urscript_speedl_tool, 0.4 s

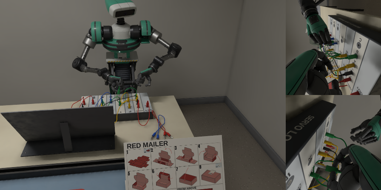R -161 804 1515, 14 39 -91, 99 -5 13, 2, tips 17 34 106, 19 58 108, 7 45 63, -10 44 56, -22 42 50. L 3 771 1536, -4 65 -76, 100 0 -5, 15, tips 17 -26 106, 17 -68 108, 7 -44 75, -10 -40 66, -21 -39 60. Base. Camera 924, 0 48 88, 100 0 0

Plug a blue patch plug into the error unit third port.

speedl(in_tool([0.021, 0.000, 0.009, -0.02, 0.11, 0.06]), a=5) # right
rq_move(255) # right
set_thumb([0.000, 0.000, 0.000]) # right
set_index([0.000, 0.000, 0.000]) # right
set_middle([0.000, 0.000, 0.000]) # right
set_ring([0.000, 0.000, 0.000]) # right
set_little([0.000, 0.000, 0.000]) # right
speedl(in_tool([0.000, 0.000, 0.000, 0.00, 0.00, 0.00]), a=5) # left
rq_move(216) # left
set_thumb([0.000, 0.000, 0.000]) # left
set_index([0.000, 0.000, 0.000]) # left
set_middle([0.000, 0.000, 0.000]) # left
set_ring([0.000, 0.000, 0.000]) # left
set_little([0.000, 0.000, 0.000]) # left
set_base([0.000, 0.000, 0.000])
